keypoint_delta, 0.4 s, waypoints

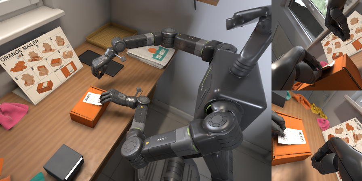R -144 725 771, -12 99 -7, -85 -14 -51, 0, tips 14 39 124, 21 48 125, 4 49 125, -12 51 122, -28 53 109. L -103 759 637, -81 57 11, 57 82 -8, 0, tips 16 -39 124, 22 -50 125, 4 -52 124, -13 -47 121, -27 -49 109. Base. Camera 856, 8 73 68, 99 -10 0

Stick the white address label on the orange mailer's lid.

R499500499t501505499i500501500m500500500r500500500l500501500 L492500490502501509502501510t501485494i498509496m501504498r501503499l500499500 B500500500
